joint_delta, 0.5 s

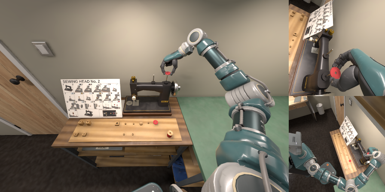R joints 79 63 -53 76 99 -84 -33, 584 -362 339, 0 0 -100, 71 70 0, 27, tips 15 24 124, 24 65 126, 6 68 125, -10 43 57, -22 41 52. Torso joints 728. Base. Head -21 44. Camera 131 -35 653, 68 -25 -69, -35 -94 0

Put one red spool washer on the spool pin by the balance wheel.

R469514505517511531493485t500508499i499496499m500496499r500500500l501500500 B500500500
